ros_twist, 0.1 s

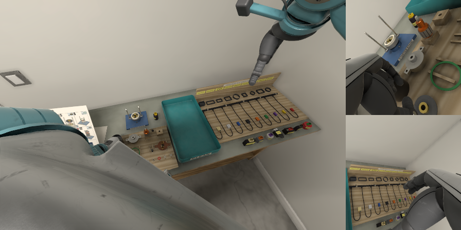R 458 22 577, 0 0 -100, 100 0 0, 96, tips 15 -12 123, 21 106 124, 4 106 125. L 159 457 69, 2 0 -100, -90 -44 -2, 15, tips 17 -26 106, 17 -68 108, 6 -43 74. Base. Camera 75 40 782, 51 33 -79, 55 -84 0

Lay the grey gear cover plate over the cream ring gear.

right_twist: {linear: {x: 0.000, y: 0.000, z: 0.000}, angular: {x: 0.00, y: 0.00, z: 0.00}}
right_gripper: {position: 0.096}
right_thumb: {thumb_x: 0.000, thumb_y: 0.000, thumb_z: 0.000}
right_index: {index_x: 0.000, index_y: 0.000, index_z: 0.000}
right_middle: {middle_x: 0.000, middle_y: 0.000, middle_z: 0.000}
left_twist: {linear: {x: -0.021, y: -0.007, z: -0.084}, angular: {x: -0.01, y: 0.00, z: 0.11}}
left_gripper: {position: 0.015}
left_thumb: {thumb_x: 0.000, thumb_y: 0.000, thumb_z: 0.000}
left_index: {index_x: 0.000, index_y: 0.000, index_z: 0.000}
left_middle: {middle_x: 0.000, middle_y: 0.000, middle_z: 0.000}
cmd_vel: {linear: {x: 0.000, y: 0.000}, angular: {z: 0.00}}
